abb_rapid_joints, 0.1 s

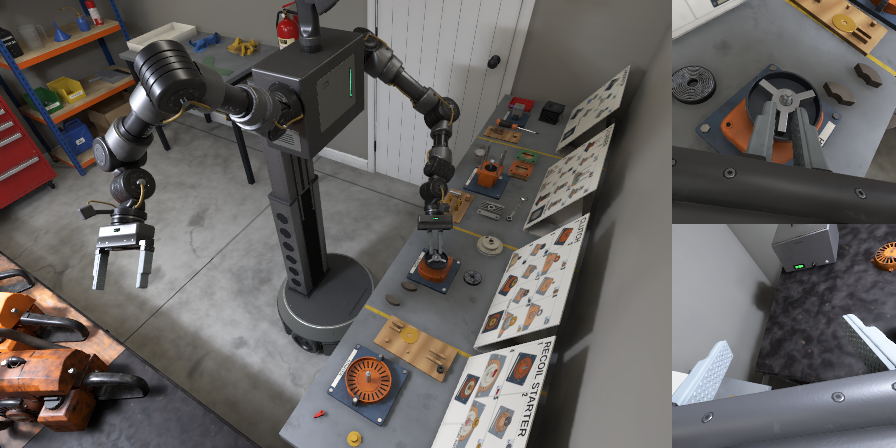R joints -16 136 -117 118 71 -26 -20, 105 -813 467, 42 -75 -51, -91 -33 -26, 110. L joints 54 15 -97 82 -9 -20 -115, 545 -91 79, 39 -70 -59, -87 -49 0, 17. Torso joints 922. Base. Camera 770 -975 1100, -41 58 -71, 85 52 -6
T_ROB_R: MoveAbsJ [-16.3,135.6,-117.0,117.8,71.3,-26.2,-19.8], vmax, fine, tool0;
T_ROB_R: g_MoveTo 110.0;
T_ROB_L: MoveAbsJ [54.3,14.5,-96.6,81.9,-9.5,-19.8,-115.3], vmax, fine, tool0;
T_ROB_L: g_MoveTo 17.2;
Set_torso [922.4];
Set_base [0.0,0.0,0.0];

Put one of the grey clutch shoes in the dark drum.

T_ROB_L: MoveAbsJ [55.3,15.3,-96.1,84.2,-10.7,-21.1,-114.2], vmax, fine, tool0;
Set_base [-0.1,0.0,0.0];
